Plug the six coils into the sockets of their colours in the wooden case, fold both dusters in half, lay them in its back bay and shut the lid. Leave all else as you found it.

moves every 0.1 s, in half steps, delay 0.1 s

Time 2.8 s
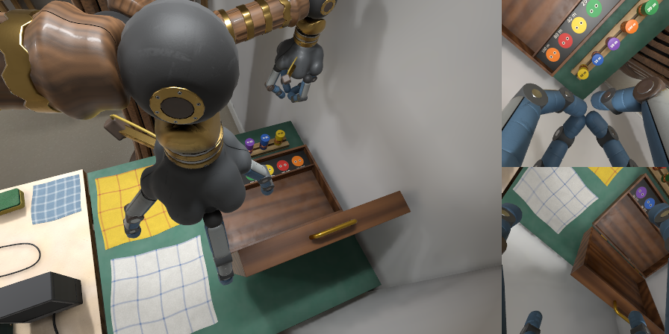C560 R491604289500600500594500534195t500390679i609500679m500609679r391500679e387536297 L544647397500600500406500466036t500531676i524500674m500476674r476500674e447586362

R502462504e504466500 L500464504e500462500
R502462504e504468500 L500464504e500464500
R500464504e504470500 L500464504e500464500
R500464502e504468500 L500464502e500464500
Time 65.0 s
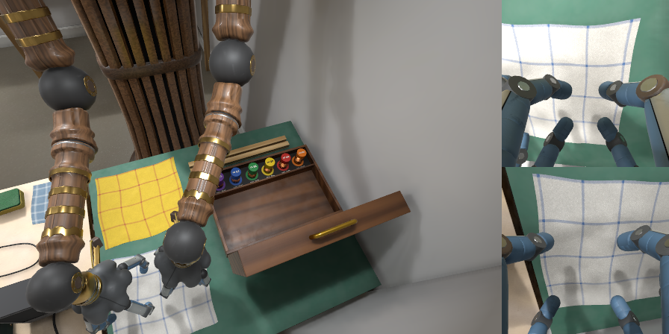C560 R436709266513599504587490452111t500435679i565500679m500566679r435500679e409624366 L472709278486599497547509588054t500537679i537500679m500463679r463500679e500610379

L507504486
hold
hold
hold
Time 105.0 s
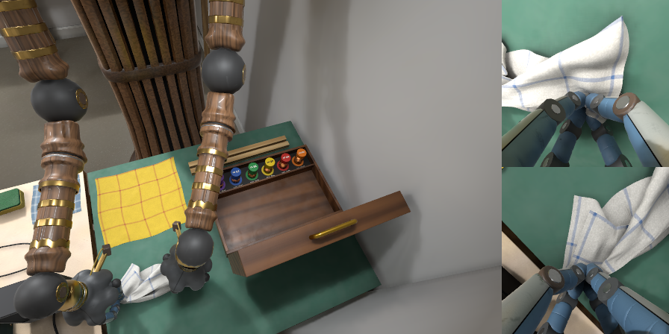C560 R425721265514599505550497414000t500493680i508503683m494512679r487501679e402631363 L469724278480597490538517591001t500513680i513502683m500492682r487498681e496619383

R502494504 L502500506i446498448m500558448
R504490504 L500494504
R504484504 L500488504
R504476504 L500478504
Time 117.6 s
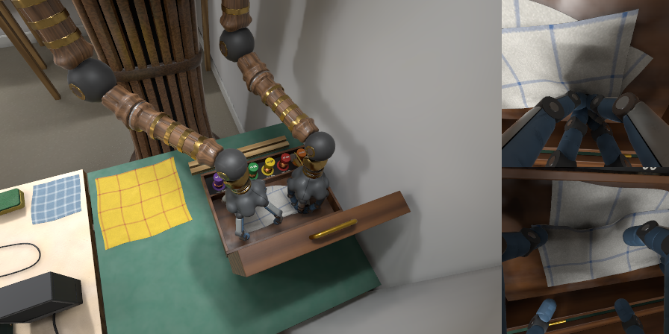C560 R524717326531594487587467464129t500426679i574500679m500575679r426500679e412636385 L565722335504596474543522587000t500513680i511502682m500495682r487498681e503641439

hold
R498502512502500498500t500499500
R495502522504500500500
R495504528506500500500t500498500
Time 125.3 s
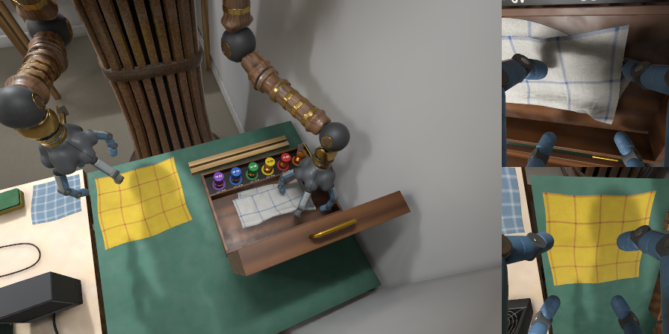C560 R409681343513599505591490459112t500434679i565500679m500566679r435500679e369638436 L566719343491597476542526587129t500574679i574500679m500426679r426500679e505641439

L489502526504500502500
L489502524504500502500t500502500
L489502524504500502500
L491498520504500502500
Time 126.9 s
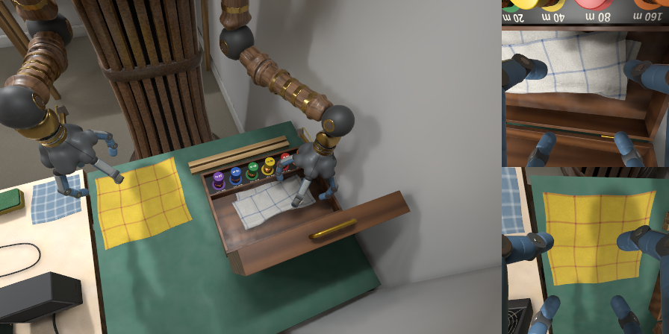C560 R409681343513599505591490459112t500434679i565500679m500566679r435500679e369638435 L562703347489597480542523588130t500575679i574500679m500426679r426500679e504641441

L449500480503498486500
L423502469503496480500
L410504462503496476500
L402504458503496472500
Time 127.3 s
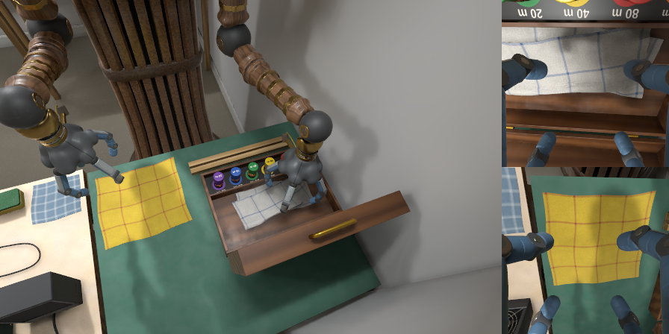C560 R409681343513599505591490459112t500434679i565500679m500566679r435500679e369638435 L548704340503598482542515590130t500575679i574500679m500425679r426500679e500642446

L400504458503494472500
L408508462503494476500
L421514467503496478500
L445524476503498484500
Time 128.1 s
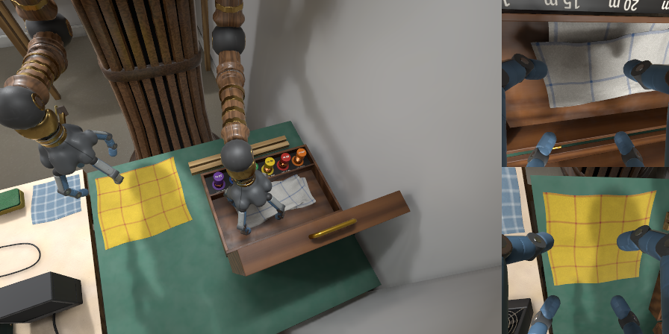C560 R409681343513599505591490459112t500434679i565500679m500566679r435500679e369638435 L525714329527595487540502592130t500575679i574500679m500425679r426500679e497642442

L502516502
L500512502500500500500
L500510502
L500506502
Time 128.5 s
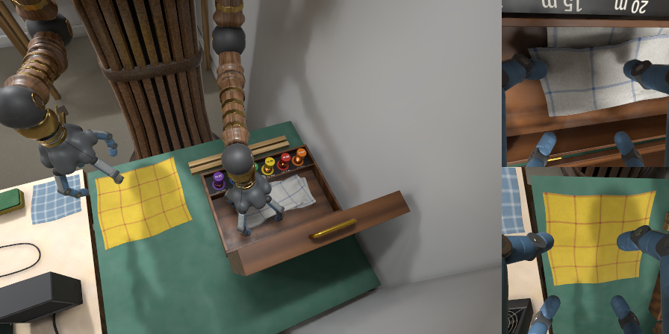C560 R409681343513599505591490459112t500434679i565500679m500566679r435500679e369638435 L525718329527595487540502592130t500575679i574500679m500425679r426500679e497642442

hold
hold
L499502512502500500500i501500501
L499504520506500502500
L499504524508500502500
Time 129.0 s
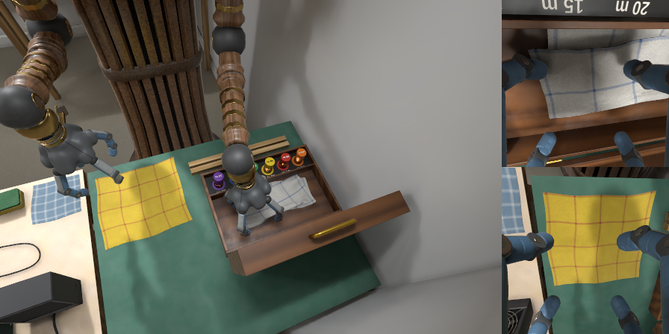C560 R409681343513599505591490459112t500434679i565500679m500566679r435500679e369638435 L525718330526596487540501592130t500575679i574499679m500425679r426500679e497642442

L499502524508500502500i502501500
L499498522506500502500i503501500
L499492516504500500500i503501500
L500484508i501501500
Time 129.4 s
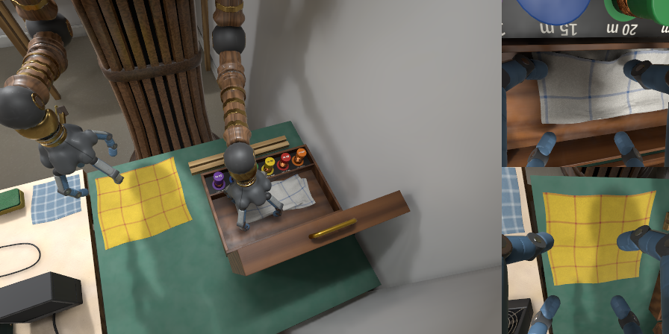C560 R409681343513599505591490459112t500434679i565500679m500566679r435500679e369638435 L524718335524597493540497592130t500575679i575500679m500425679r426500679e497642444

L498478502
L498466500500500504500i499500500
L496450498498500506500
L494432494498502508500
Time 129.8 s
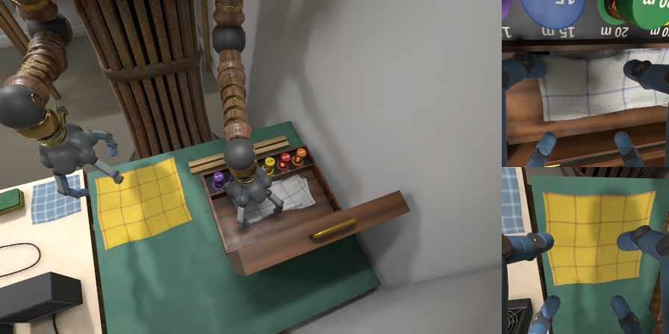C560 R409681343513599505591490459112t500434679i565500679m500566679r435500679e369638435 L524712335522597493540498592130t500575679i575501679m500425679r426500679e497642444

L492416494498502512500
L494412492496502512500
L494420494496502510500
L496450496
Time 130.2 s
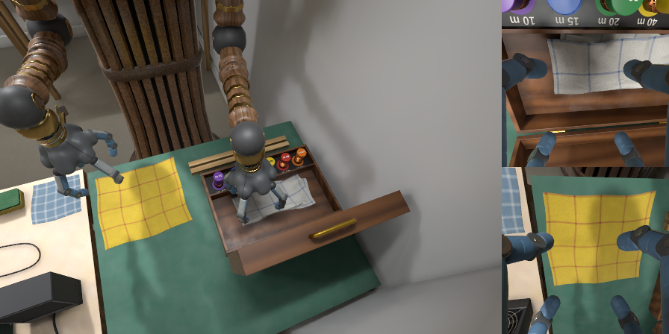C560 R409681343513599505591490459112t500434679i565500679m500566679r435500679e369638435 L522697333516598490541503591130t500575679i575500679m500425679r426500679e498642443

hold
L500498500502500502500
hold
L500500502500500500500
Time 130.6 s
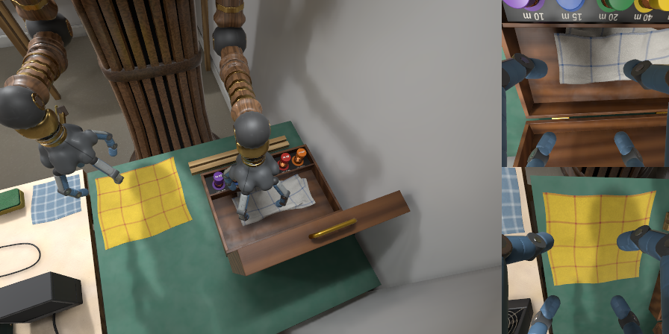C560 R409681343513599505591490459112t500434679i565500679m500566679r435500679e369638435 L522691333513599489541504591130t500575679i575500679m500425679r426500679e498642441

R500500502 L496500504t500497500i497500500m500503500r503500500
R500502500 L476498509500500502500t500495500i495500500m500505500r505500500
R500506498 L451498514500500504500t500495500m500505500
R498510496 L429498519500500506500t500495500i495500500m500505500r505500500
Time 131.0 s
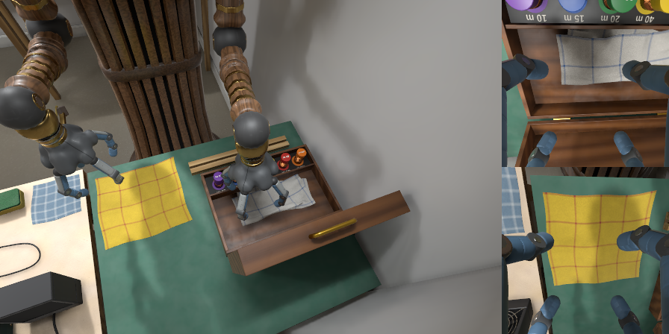C560 R409681343513599505591490459112t500434679i565500679m500566679r435500679e369638435 L518691334512599490541505591123t500572679i572500679m500428679r429500679e497642443

R498514496 L413498522500502508500t500495500i495500500m500505500r505500500
R500514496 L403498526500502510500i494500500m500506500r506500500
R500514496 L401498526500500510500t500485498i478500496m500522496r522500496
R500514494 L401498528500500510500t500497500i495500500m500505500r505500500
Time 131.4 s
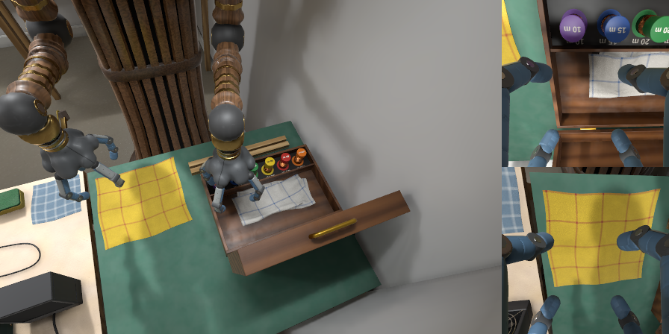C560 R409684341513599505591490459112t500434679i565500679m500566679r435500679e369638435 L499690338506599489541508591111t500566679i566500679m500435679r435500679e496642448

R500516494 L401498528500502510500t500502500i504500500m500496500r496500500
R500514494 L401498526500502510500t500507501m500489502
R500514496 L403498526500502510500
R500516496 L401498526501502512500
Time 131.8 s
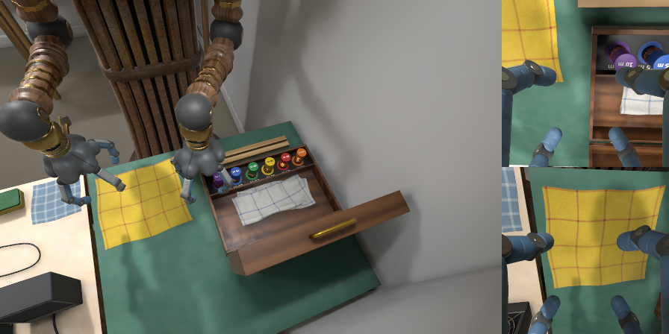C560 R409687340513599505591490459112t500434679i565500679m500566679r435500679e370638434 L479690342500599488541510591108t500564678i563500679m500437678r437500678e495642451

R500520496 L401502526501502512500
R500530496 L405518526502500510500
R500544496 L413536524504500510500
R500558498 L431558519506500510500
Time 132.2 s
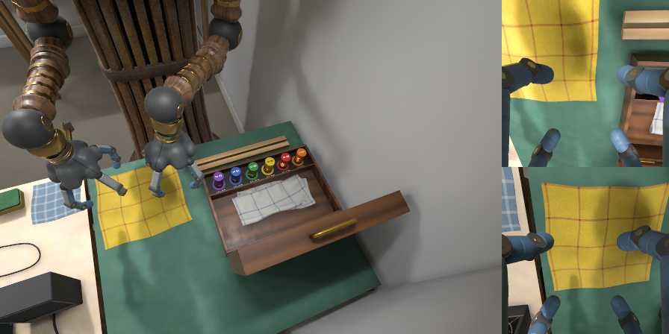C560 R409693339513599505591490459112t500434679i565500679m500566679r435500679e370638433 L457692347493599489541513590111t500565679i566500678m500435679r435500678e494642452

R500568500 L449572512506500508500
R500562502 L470570509506500506500
R500548502498498500500 L486556505504500504500
R500526502 L496532502
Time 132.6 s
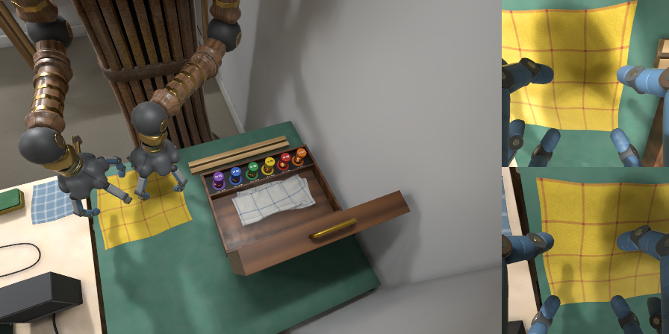C560 R409706338513599506591490459112t500434679i565500679m500566679r435500679e370638434 L445706350488599494540510591111t500565679i566500678m500435679r435500678e494642450

hold
hold
hold
hold
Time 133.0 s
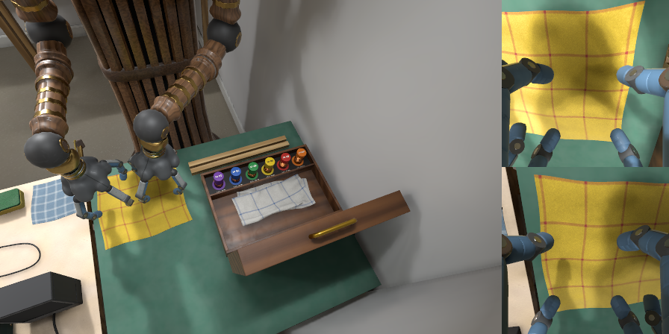C560 R409710338513599505591490460112t500434679i565500679m500566679r435500679e369638434 L444710350487599494540510591111t500565679i566500678m500435679r435500678e494642450

hold
R504498502
L504500502
hold
hold
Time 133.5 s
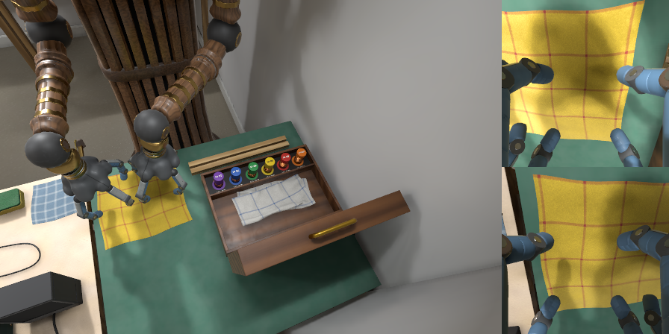C560 R409710338513599505591490460112t500434679i565500679m500566679r435500679e369638434 L444710350487599494540510591111t500565679i566500678m500435679r435500678e494642450

L500498502
hold
R502510502 L500508502
R502530498 L500528502502498500500
R502542496 L500542502
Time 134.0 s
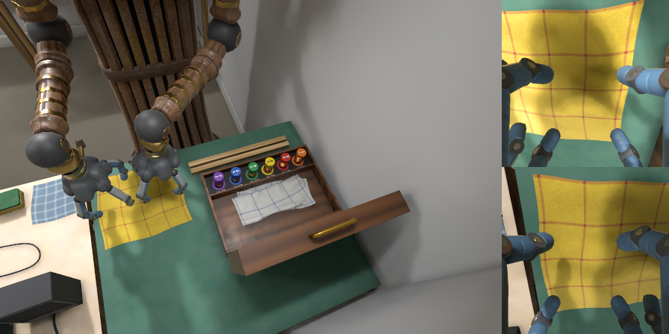C560 R409711338513599505591490460112t500434679i565500679m500566679r435500679e370638434 L444711350487599494540510591111t500565679i566500678m500435679r435500678e494642450

R500546496 L500546500
R500540498 L500540500
R502530500 L500530502
R502522500 L500522504
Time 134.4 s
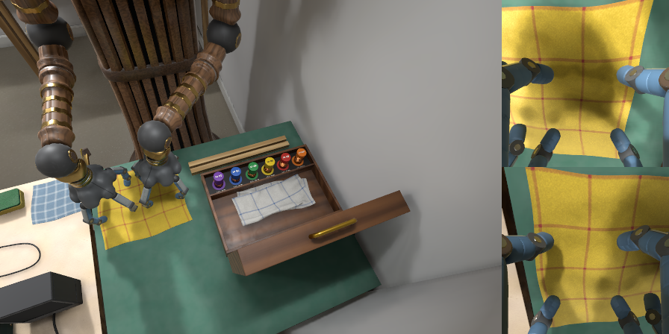C560 R409720337513599506591490460112t500434679i565500679m500566679r435500679e370639432 L444720350487599496539509592111t500565679i566500678m500435679r435500678e494642449

R500518502 L500518504
R500510502 L502512502
R500504502 L502504502
Lr499500501
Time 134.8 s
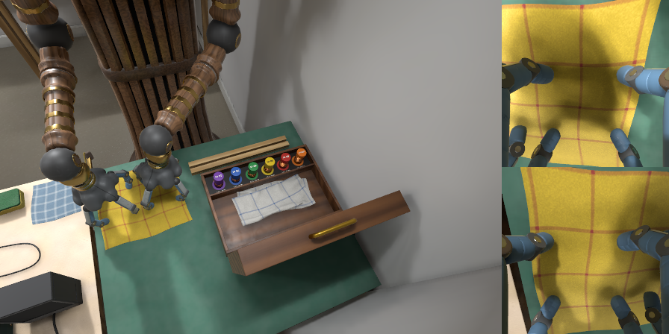C560 R409724336513599505591490460112t500435679i565500679m500566679r435500679e371639432 L444724350487599495539509592111t500565679i566500678m500435679r435500678e493642448

R502504502500500500500
Lt500501500
Rr499500500 Lr498500501
R498502504t500505500i495500500m500495500r505500500 L502502504t500495500i495500500m500505500r505500500
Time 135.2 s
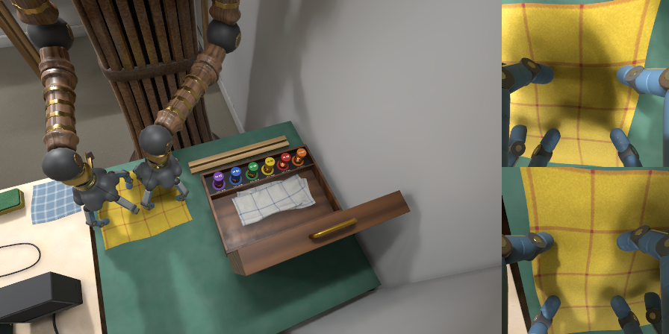C560 R409724336512599505591491459112t500434679i565500679m500566679r435500679e371639431 L444724350488599495539509592111t500565679i566500678m500435679r436500679e493642448

R494502506 L504502508t500495500
R492502506t500505500i495500500m500495500 L504502510t500495500m500505500
R494502506t500505500i495500500m500495500r505499500 L504502510t500495500i495500500m500505500r505501500
R494502506t500505500i495500500m500495500r505499500 L504502510t500495500i495500500m500505500r505501500
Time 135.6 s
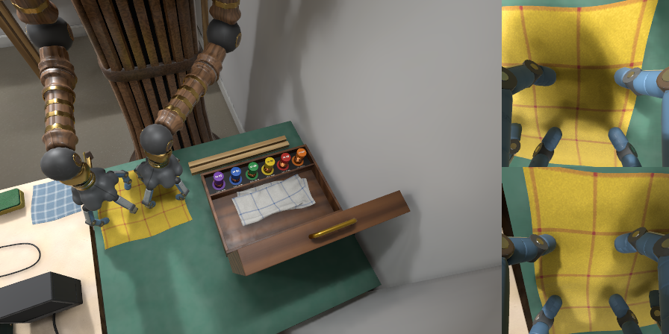C560 R408724337512599505591491460102t500439679i561500679m500561679r438501679e370639432 L445724351488599495539509592101t500560679i561500679m500439679r439499679e494642450

R494502506t500505500i495500500m500495500 L504502508t500496500m500505500
R494502506t500505500i495500500m500495500r505498500 L504502508t500496500i495500500m500505500r505501500
R494502506t500505500i495500500m500495500r505498500 L504502510t500496500i495500500m500505500r505501500
R494502506t500505500i495500500m500495500r505498500 L504502510t500496500m500505500
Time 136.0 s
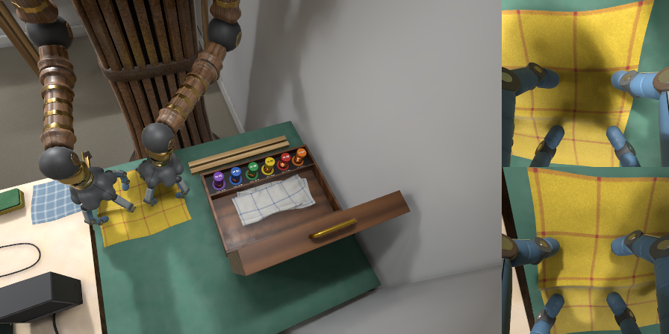C560 R407725337512599505591491460092t500444679i556500679m500556679r442502679e370639433 L445725352488599495539509592092t500556679i557500679m500444679r443499679e494642451

R494502506t500505500i495500500m500495500r505498500 L504502510t500496500i496500500m500505500r505501500
R494502506t500505500i495500500m500495500r505498500 L504502510t500496500i496500500m500505500r505501500
R494502506t500505500i495500500m500495500r505498500 L504502510t500496500i496500500m500505500
R494502506t500505500i495500500m500495500r504498500 L504502508t500496501i496500501m500505500r504502501
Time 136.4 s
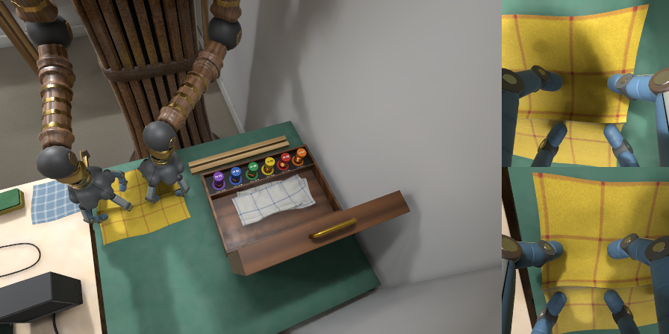C560 R406725338512599505591491460079t500450679i549500679m500549679r448502679e369638434 L446725354488599495539509592079t500549678i551500679m500451679r449498678e494642453

R494502506t500505500i495500500m500495500r504499500 L504502508t500497501i496500501m500505500r504502501
R494502506t500505500i495500500m500495500r504499500 L504502510t500496500i495500500m500505500r505502500
R494502506t500504500i495500500m500495500r504499500 L504504510t500495500i494500500m500505500r506502500
R494502506t500504500i495500500m500495500r504498500 L504504510t500495500i494500500m500505500r506502500
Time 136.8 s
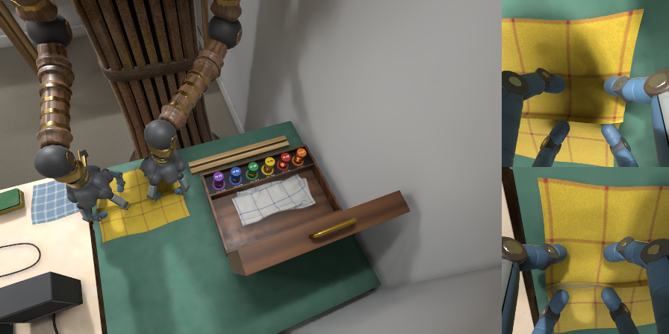C560 R404725339512599505591491460067t500457679i543500679m500543679r453502678e369638435 L446725355488599495539509592068t500544679i546500679m500457679r454498679e494642454

R496502506t500504501i495500500m500495500r504498501 L504502510i494500500m500505500r505502500
R496502506t500504501i495500500m500495500 L504502510t500496500i494500500m500505500r505502500
R494502506t500504501i495500500m500495500r504498501 L504502510t500496500i494500499m500505500r505502500
R494504506t500505500i495500500m500495500r505498500 L504502510t500496501i494500500m500505500r505502500
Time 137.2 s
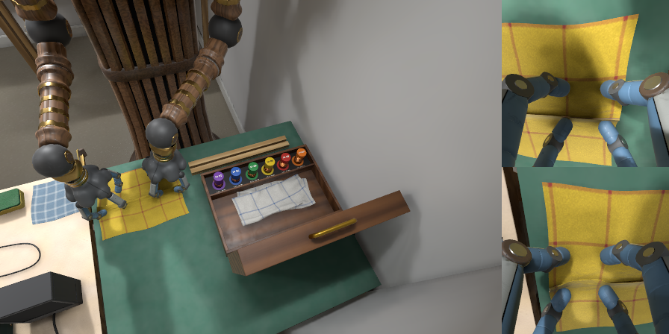C560 R403725339512599505591491460058t500461679i538500679m500538679r457502679e369638435 L447725356488599495539509592057t500539678i540500679m500462679r459498679e495642455

R494504506t500505500i495500500m500495500r505498500 L504502510t500496501i494500500m500505500r505502500
R494502506t500505500i495500500m500495500r505498500 L504502508t500496501i495500500m500505500r505502500
R494502506t500505500i495500500m500494500r505498500 L504502508t500496500i494500500m500505500r504502500
R494502506t500505500i494500500m500494500r505498500 L504500508t500496500i494500500m500506500r505502500
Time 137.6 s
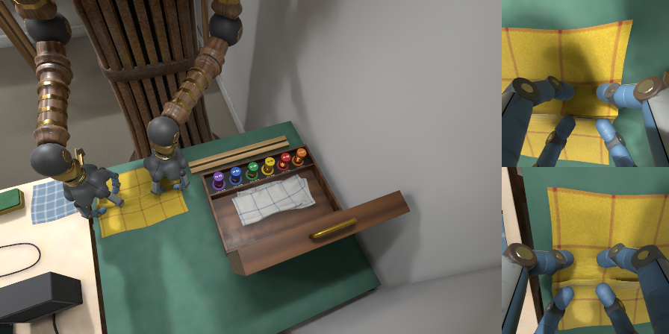C560 R401725340512599505591491460045t500468679i532500679m500532679r463502679e368638436 L448725358488599495539509592044t500532679i532500679m500468679r466499679e495642457

R494502506t500505500i494500500m500494500r505498500 L504500508t500495500i495500500m500506500r505501500
R496500506t500505500i494500500m500494500r505498500 L504500510i494500499m500506499
R496500506t500505500i494500500m500494500r505498500 L504500510t500496500i494500499m500506499r504501500
R494502508t500505500i494500499m500494499r505499500 L504500508t500496500i495500500m500506500r504501500
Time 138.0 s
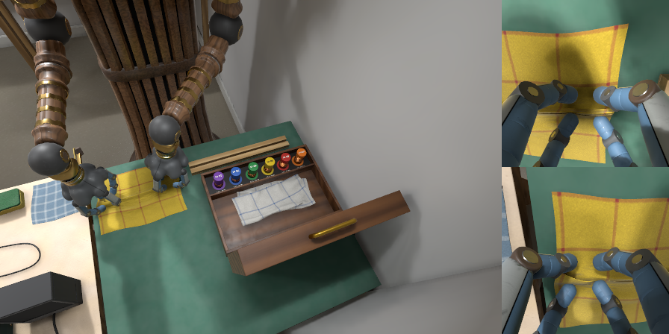C560 R400725340513599505591490460034t500473679i526500679m500526679r468501679e368637437 L448725359487599495539509592033t500527679i527500679m500474679r471499679e495642459

R494502508t500505500i494500499m500494499r505499500 L504500508t500496500i496500500r504501500
R494500506t500505500i494500499m500494499r505499500 L504500508t500496500i496500500m500505500r504501500
R494500506t500505500i495500500m500495500r505498500 L504500508t500496500i495500500m500506499r504501500
R496502506t500505500i496500500m500495500r505499500 L504500508t500496500i495500500r504501500
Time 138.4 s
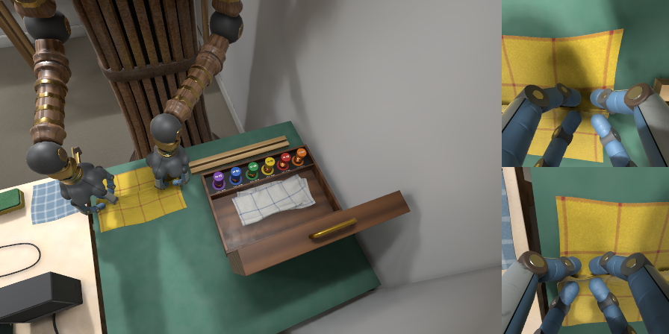C560 R399725341513599505591490460019t500481679i518500679m500519679r475501679e367637438 L449725361487599495539509592021t500521679i521500679m500480679r476499678e495642461

R496500506t500504500i496500500m500495500r505499500 L504500508t500496500i495500500m500505500r504501500
Rt500505500i495500500m500495500r505498500 Lt500496500i495500500m500504500r504501500
Rt500505500i495500500m500495500r505498500 Lt500496500i495500500m500505500r504501500
R500500502t500505500i495500500m500494500r505498500 Lt500495500i495500499m500506499r504501500
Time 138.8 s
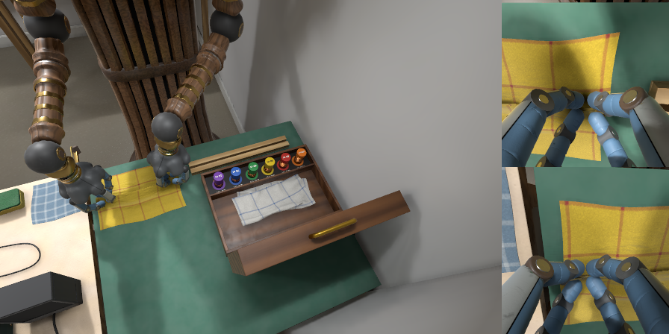C560 R398725342513599505591490460009t500485679i515500679m500514679r479502679e367637439 L449725362487599495539510592013t500517679i516500679m500484679r480499679e495641462

Rt500505500i494500500m500493499r506499500 Lt500495500i494500499m500506499r505501500
Rt500506499i493501499m501492499r506499499 L500502504t500495500i495500500m500507499r505501500
Rt500502499i491501501m501496498r507498499 Lt500494500i495500500m500508499r506501500
Ri490501499r503498498 Lt500494499i493500501m500510500r502501499
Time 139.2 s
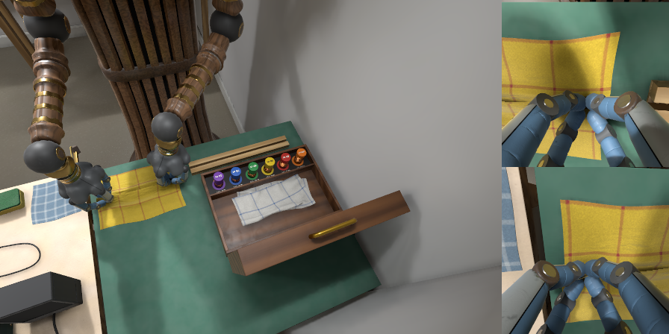C560 R398725342513599505591490460005t500488681i512499681m499513682r482502680e367637439 L449725362487599495539510592006t500513680i511500680m500487681r483499680e495641462

R500504502t500517490i477501484m502475484r522498487 Lt500492498i491500500m500508499
Rt500531480i459501464m502457468r539498471 L500504504t500490499i490500498m500504496
R502502502t500540469i449502445m503446450r549498456 L500502504
R504496502t500538470i449501448r546497458 L498498502t500481488i471500484m501529485r522500488
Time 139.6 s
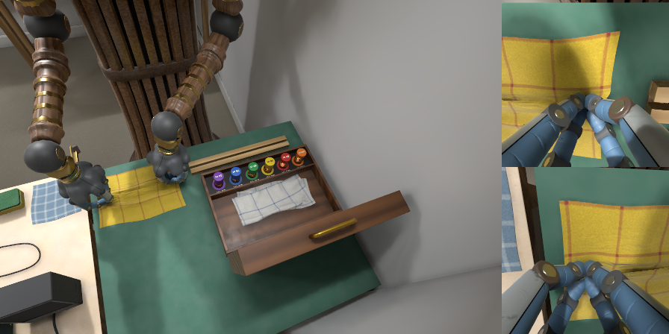C560 R398725342513599505591490460003t500489680i509499682m497512681r487503678e367637439 L449725362487599495539510592002t500510682i511500684m499489683r484500679e495641462

R504492504i450501450m503447451r546496459 L496494500t500470476i451502466m502548470r539500472
R504482504t500537471i450501451 L496484500t500461466i438503447m502560452r549500457
R504472502 L496474502t500461467i438502446m503559449r546498459
R504464502 L498464502t500461468
